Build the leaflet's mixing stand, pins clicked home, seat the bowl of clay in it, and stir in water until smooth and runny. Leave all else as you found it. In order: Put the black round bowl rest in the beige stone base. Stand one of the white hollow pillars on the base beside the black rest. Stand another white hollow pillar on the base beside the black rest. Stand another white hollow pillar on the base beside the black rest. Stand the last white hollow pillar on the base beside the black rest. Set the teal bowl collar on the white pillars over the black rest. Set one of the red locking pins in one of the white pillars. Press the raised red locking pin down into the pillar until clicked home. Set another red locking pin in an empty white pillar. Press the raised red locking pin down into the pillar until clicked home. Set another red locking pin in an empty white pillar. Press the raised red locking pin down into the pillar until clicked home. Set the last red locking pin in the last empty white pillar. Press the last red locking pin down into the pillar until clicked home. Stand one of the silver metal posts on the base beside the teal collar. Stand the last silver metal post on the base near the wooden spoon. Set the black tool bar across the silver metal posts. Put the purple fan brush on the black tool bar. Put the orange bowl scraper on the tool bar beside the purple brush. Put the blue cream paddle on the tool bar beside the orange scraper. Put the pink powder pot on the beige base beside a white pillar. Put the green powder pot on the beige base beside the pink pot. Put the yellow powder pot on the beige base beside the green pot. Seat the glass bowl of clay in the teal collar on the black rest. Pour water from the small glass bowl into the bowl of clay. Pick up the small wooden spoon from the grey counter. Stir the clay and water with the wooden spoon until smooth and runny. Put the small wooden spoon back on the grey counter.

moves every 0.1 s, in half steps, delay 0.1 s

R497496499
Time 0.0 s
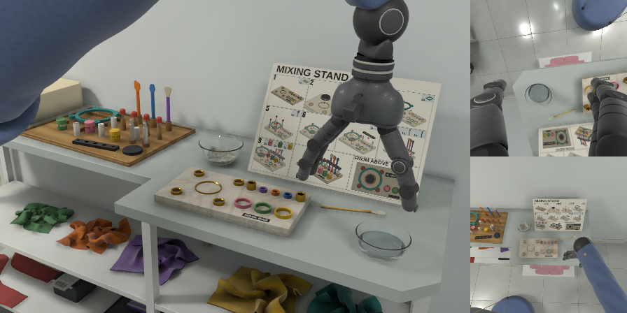C524 R552586425500600501421499561153t500408677i515590678m485590678e522463324

R497494499
R497484499e504492500
R497472499e504478500
R496458500e505466502
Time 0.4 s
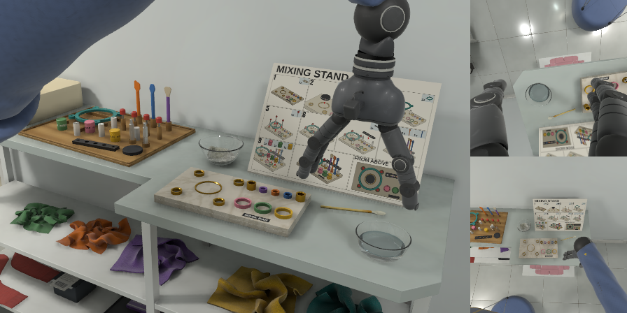C524 R552584425500600501421499561153t500408677i515590678m485590678e522462324

R496450500e503460501
R498440501e500454500
R497444499e500456500
R496452500e503460501
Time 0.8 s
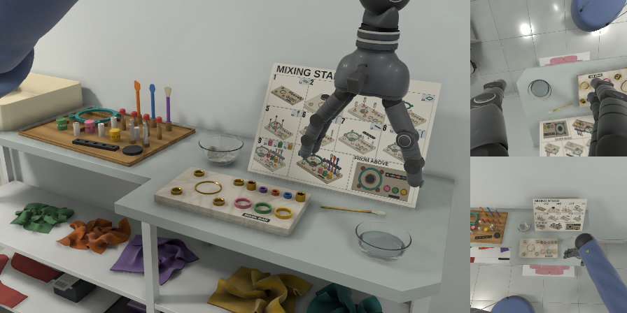C524 R552572425500600501421499561153t500408677i515590678m485590678e522450324

R496456500e504464500
R498454501e504462500
R497454499e504462500
R497456499e504462500
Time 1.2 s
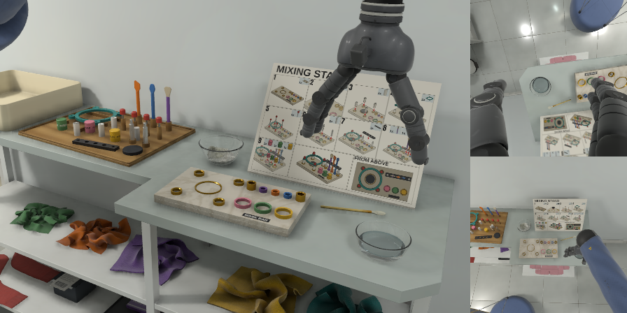C524 R552564425500600501421499561153t500408677i515590678m485590678e522441324

R496456500e504464500
R496456500e504464500
R496456500e504464500
R497456499e504462500
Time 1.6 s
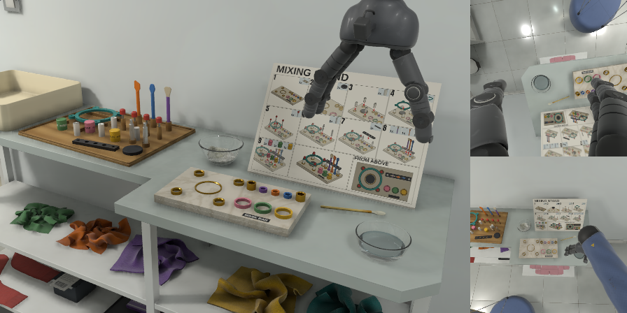C524 R552555425500600501421499561153t500408677i515590678m485590678e522433324

R497454499e504462500
R497454499e504462500
R496458500e505464502
R496466500e508466503
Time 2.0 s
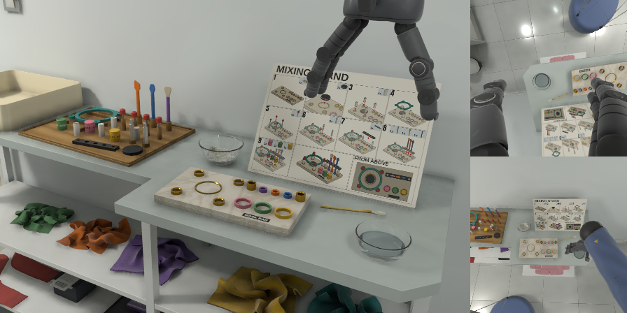C524 R552547425500600501421499561153t500408677i515590678m485590678e522426324

R496478500e508480503
hold
R497496499
hold
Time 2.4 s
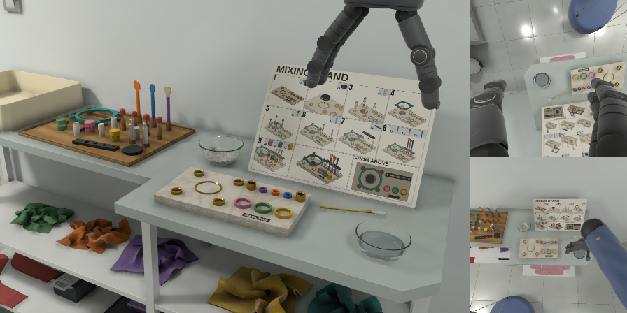C524 R552544425500600501421499561153t500408677i515590678m485590678e522421324

hold
hold
B500501500
B500507498
B500517495
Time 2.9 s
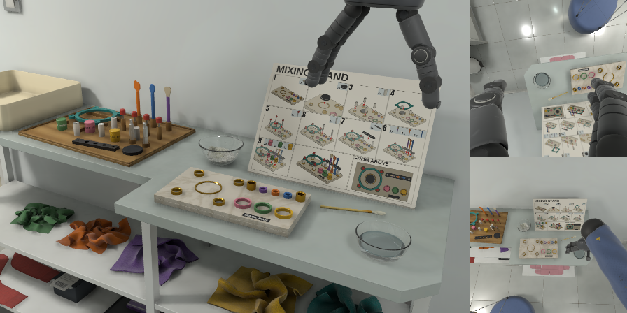C524 R552544425500600501421499561153t500408677i515590678m485590678e521421324

B500528492
B501538489
B501547487
B501554484
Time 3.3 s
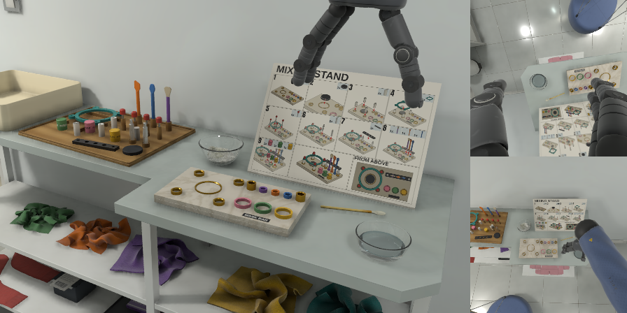C524 R543544428500600501422499563153t500408677i515590678m485590678e508420329

B501560483
B501565481
B502569480
B502571480
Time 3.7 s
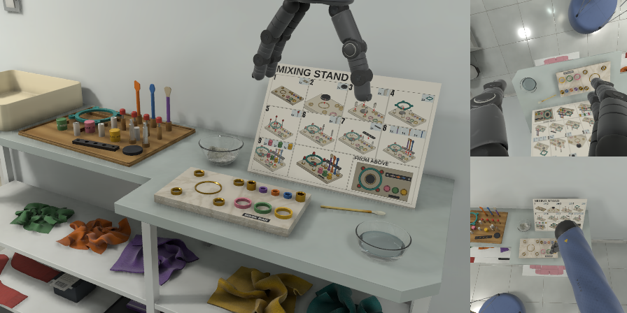C524 R526544434500600501426499567153t500408677i515590678m485590678e485421338

B502572480
B501571480
B501567480
B501562482
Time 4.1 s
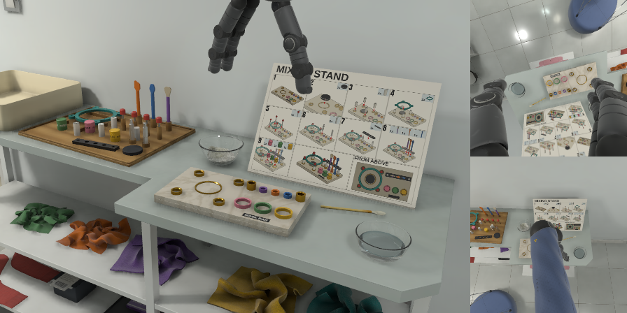C524 R506544443500600501430499571153t500408677i515590678m485590678e460421349

B501556484
B501550486
B501541488
B501531491
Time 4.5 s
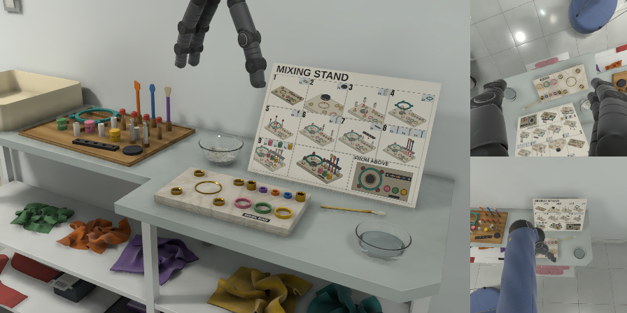C524 R491544450500600501433499574153t500408677i515590678m485590678e443421357

B500522494
B500511497
hold
hold
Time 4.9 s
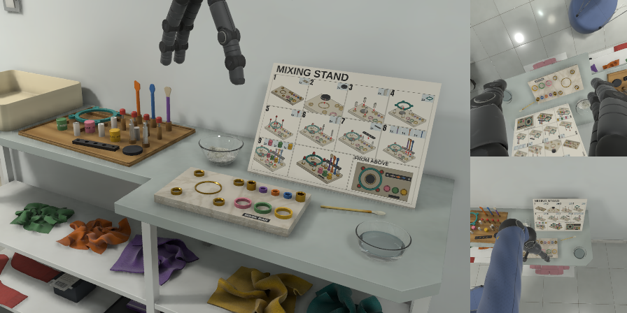C524 R486544453500600501434499575153t500408677i515590678m485590678e438421360

hold
hold
hold
hold
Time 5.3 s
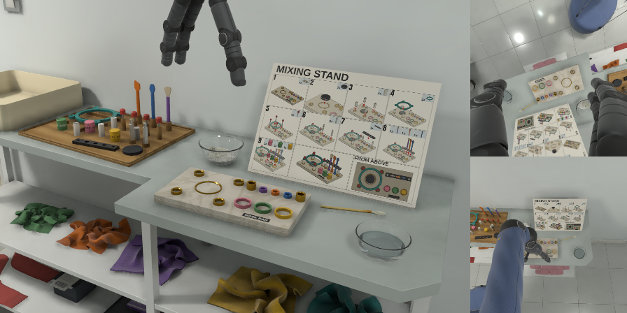C524 R487544453500600501434499575153t500408677i515590678m485590678e438421360

hold
hold
hold
hold
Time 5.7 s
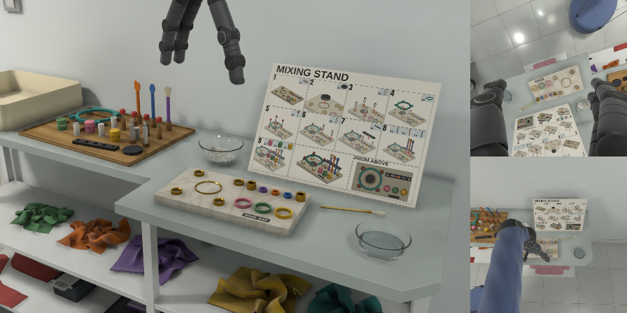C524 R487544453500600501434499575153t500408677i515590678m485590678e438421360

R496496500
R496496497
R497496495502502499500
R499496494
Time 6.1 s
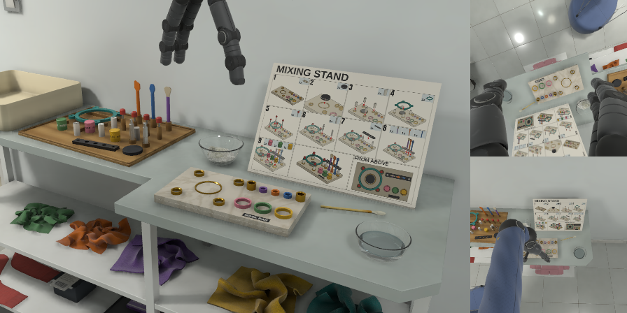C524 R487544452500600501434499575153t500408677i515590678m485590678e437421359

R500496491502504499500
R502496490503504501500
R501498488503504501500
R501498488504504500500e498510481
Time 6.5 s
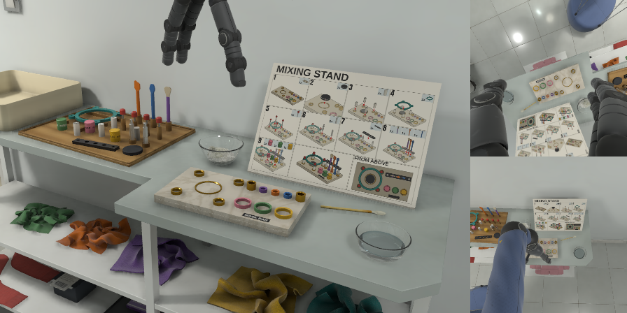C524 R488544450500600503436497577153t500408677i515590678m485590678e437423356

R501496488504504498500e496510478
R502496486504506498500e497514475
R501498484504506500500e498518472
R503498483504506500500e497520470
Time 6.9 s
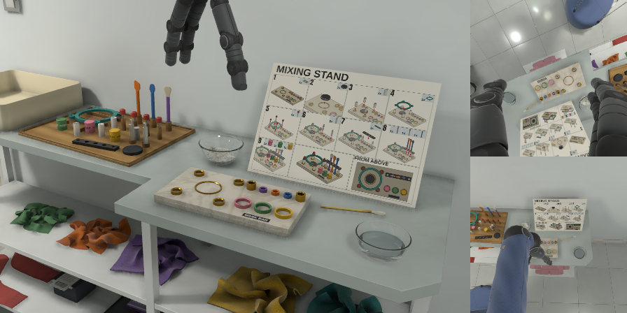C524 R489544448500600506439496579153t500408677i515590678m485590678e436424352

R502500481504506500500e497520470
R502500481506508499500e496522467
R502500481507508501500e496524464
R502502481507508501500e497528466
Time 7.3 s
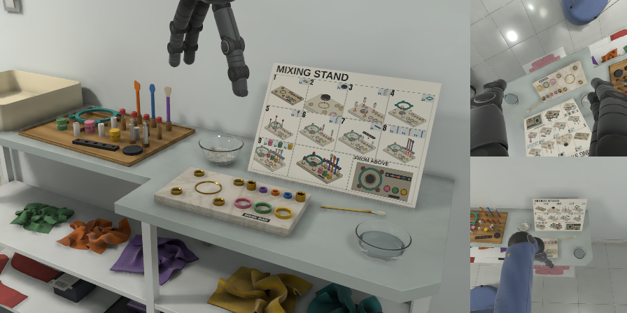C524 R490545444500599511444491582153t500408677i515590678m485590678e434428344

R502504481507508501500e496530464
R502506481507508501500e496532464
R502506481507508501500e496534462
R500508482507508501500e496536462
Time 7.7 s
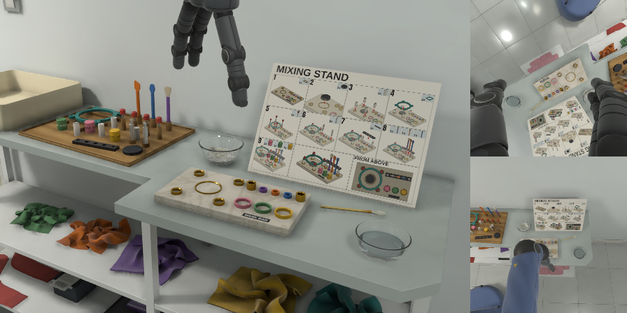C524 R491546440500599515448487584153t500408677i515590678m485590678e433433338

R500508482509510500500e495538460
R500510485510510502500
R498512486510508502500
R499516487508508503500
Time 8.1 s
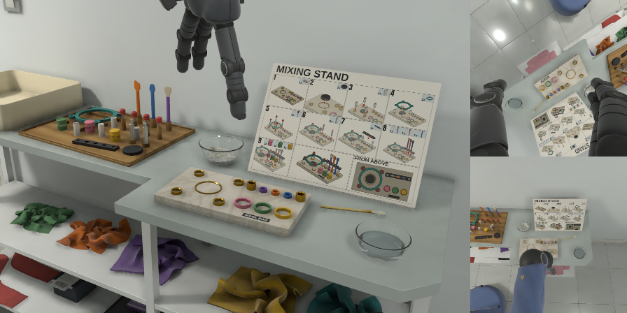C524 R492549436499597523454479587153t500408677i515590678m485590678e431442328

R499514489511508504500e497546466
R498516492511508504500
R496518495511508504500
R495520498511508504500
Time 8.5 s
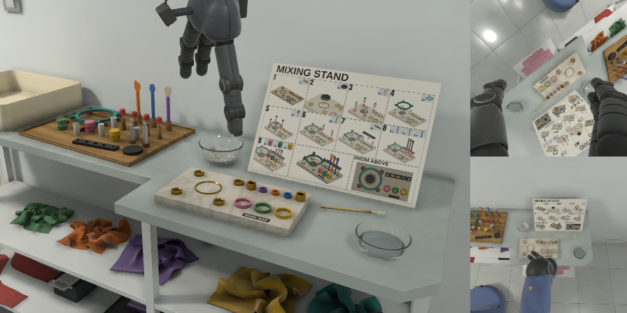C524 R492552435498596529459473587153t500408677i515590678m485590678e430449322

R495522503511508504500
R494522507512508503500
R492522511513508505500
R491524513511506506500e503568474
